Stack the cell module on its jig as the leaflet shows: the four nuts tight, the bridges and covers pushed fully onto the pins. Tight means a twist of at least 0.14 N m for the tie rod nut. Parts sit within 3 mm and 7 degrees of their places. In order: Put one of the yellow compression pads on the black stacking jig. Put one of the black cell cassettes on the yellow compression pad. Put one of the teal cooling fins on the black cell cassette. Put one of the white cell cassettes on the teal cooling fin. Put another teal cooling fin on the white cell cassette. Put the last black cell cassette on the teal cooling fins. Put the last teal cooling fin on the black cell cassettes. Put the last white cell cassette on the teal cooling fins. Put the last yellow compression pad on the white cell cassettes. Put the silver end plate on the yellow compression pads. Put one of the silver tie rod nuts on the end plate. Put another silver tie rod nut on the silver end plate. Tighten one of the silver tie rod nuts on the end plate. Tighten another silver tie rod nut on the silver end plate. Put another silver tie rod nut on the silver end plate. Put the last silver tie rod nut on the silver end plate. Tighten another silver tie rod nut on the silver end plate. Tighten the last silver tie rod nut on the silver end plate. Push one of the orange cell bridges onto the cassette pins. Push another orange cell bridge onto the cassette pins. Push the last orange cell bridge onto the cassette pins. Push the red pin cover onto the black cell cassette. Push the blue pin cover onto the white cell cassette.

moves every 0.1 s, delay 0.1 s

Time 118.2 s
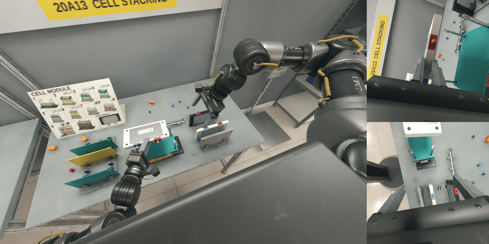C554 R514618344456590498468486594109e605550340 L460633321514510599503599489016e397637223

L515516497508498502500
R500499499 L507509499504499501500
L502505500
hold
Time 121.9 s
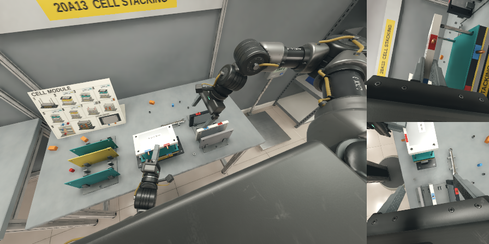C554 R514618344456590498468486594109e605550339 L467646320510499599500600501016e407641220

L500521500500500500500
L500526500
L500525500500500500500e504501501
L500520499499500500500e503501502
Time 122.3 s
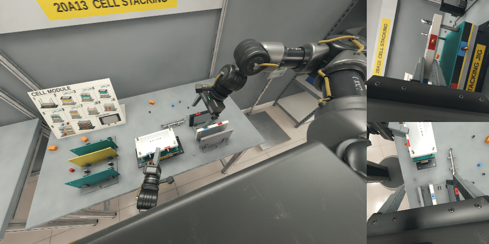C554 R514618344456590498468486594109e605550339 L467654320510500599500600500016e409641219

L501515500
L501508500500500500500
L501504500499500499515
L500501499499500499507
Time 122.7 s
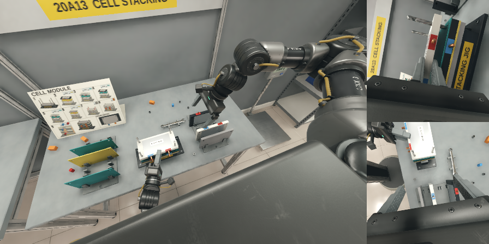C554 R514618344456590498468486594109e605550339 L467660320510502599501600497016e410642220

hold
L500500499
hold
hold
hold
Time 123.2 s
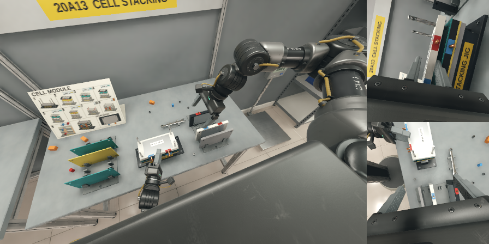C554 R514618344456590498468486594109e605550340 L467660320510503599502600497031e410642220

hold
hold
R500499499 L501498498
L503498495
L506498490
